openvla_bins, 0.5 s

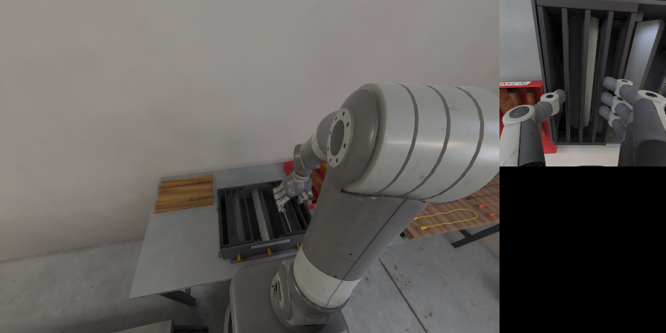R 186 159 752, -2 70 72, -99 10 -13, 62, tips 0 -42 175, 30 43 178, 0 43 178, -30 44 178. Base. Camera 788, 0 -70 -72

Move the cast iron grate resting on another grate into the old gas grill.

128 129 129 128 128 128 77 128 154 121 128 118 125 128 118 125 128 115 125 128 128 128
